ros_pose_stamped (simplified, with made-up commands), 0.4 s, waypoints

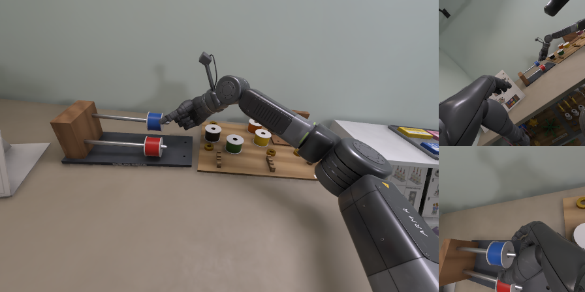R 736 -113 889, 2 90 -44, 83 -27 -50, 46, tips 15 5 125, 15 88 126, 6 44 66, -10 42 59, -22 41 53. L 200 331 1066, 45 -21 -87, -79 37 -50, 96, tips 15 12 123, 21 -106 124, 4 -106 125, -13 -107 122, -28 -104 102. Base. Head -24 20. Camera 241 -37 1171, 71 -39 -59, -39 -91 13
right_pose: {position: {x: 0.7362, y: -0.1134, z: 0.8887}, orientation: {x: -0.753, y: -0.390, z: -0.257, w: 0.464}}
right_gripper: {position: 0.0457}
right_thumb: {thumb_x: 0.0148, thumb_y: 0.0053, thumb_z: 0.1247}
right_index: {index_x: 0.0147, index_y: 0.0882, index_z: 0.1256}
right_middle: {middle_x: 0.0065, middle_y: 0.0438, middle_z: 0.0662}
right_ring: {ring_x: -0.0104, ring_y: 0.0415, ring_z: 0.0586}
right_little: {little_x: -0.0222, little_y: 0.0407, little_z: 0.0528}
left_pose: {position: {x: 0.2002, y: 0.3310, z: 1.0661}, orientation: {x: -0.519, y: 0.815, z: -0.219, w: 0.138}}
left_gripper: {position: 0.0960}
left_thumb: {thumb_x: 0.0151, thumb_y: 0.0120, thumb_z: 0.1231}
left_index: {index_x: 0.0211, index_y: -0.1057, index_z: 0.1242}
left_middle: {middle_x: 0.0040, middle_y: -0.1062, middle_z: 0.1253}
left_ring: {ring_x: -0.0125, ring_y: -0.1069, ring_z: 0.1215}
left_little: {little_x: -0.0281, little_y: -0.1044, little_z: 0.1022}
base: {forward: 0.0000, left: 0.0000, turn_left: 0.000}
head: {pan: -0.421, tilt: 0.344}

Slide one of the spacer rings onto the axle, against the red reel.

right_pose: {position: {x: 0.7370, y: -0.1688, z: 0.8914}, orientation: {x: -0.775, y: -0.461, z: -0.200, w: 0.384}}
right_gripper: {position: 0.0518}
right_thumb: {thumb_x: 0.0150, thumb_y: 0.0012, thumb_z: 0.1245}
right_index: {index_x: 0.0148, index_y: 0.0928, index_z: 0.1254}
right_middle: {middle_x: 0.0065, middle_y: 0.0433, middle_z: 0.0740}
right_ring: {ring_x: -0.0104, ring_y: 0.0411, ring_z: 0.0648}
right_little: {little_x: -0.0206, little_y: 0.0387, little_z: 0.0585}
left_pose: {position: {x: 0.1999, y: 0.3302, z: 1.0664}, orientation: {x: -0.519, y: 0.815, z: -0.218, w: 0.138}}
base: {forward: 0.0001, left: 0.0000, turn_left: 0.000}
